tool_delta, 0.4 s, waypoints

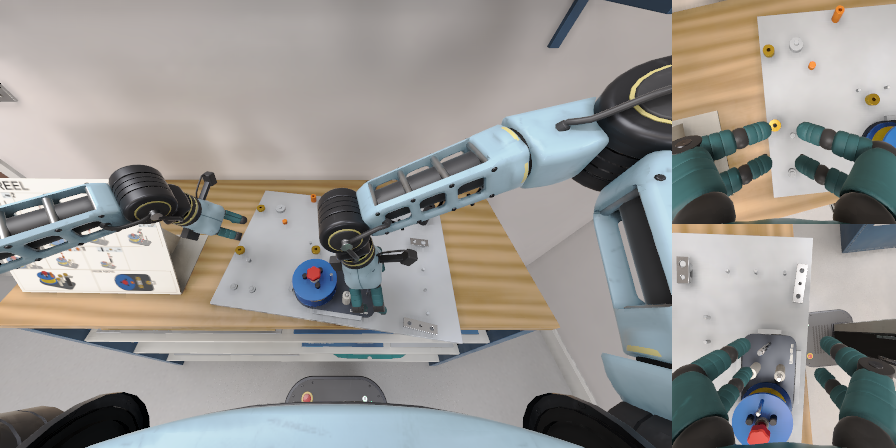R 77 444 186, 31 95 -2, -10 1 -100, 71, tips 19 -41 127, 19 45 131, -19 42 127, -19 -44 130. L -263 437 335, 11 90 41, 97 0 -26, 21, tips 19 18 109, 19 -18 109, -19 -19 109, -19 19 109. Base. Head 0 52. Camera 582, 0 78 62, 100 0 0

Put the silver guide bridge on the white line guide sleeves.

R535510516499506502463t500519482i500480480m500481483r500519481 L500500500500500500501i500500499m500500500r500500500 B500500500
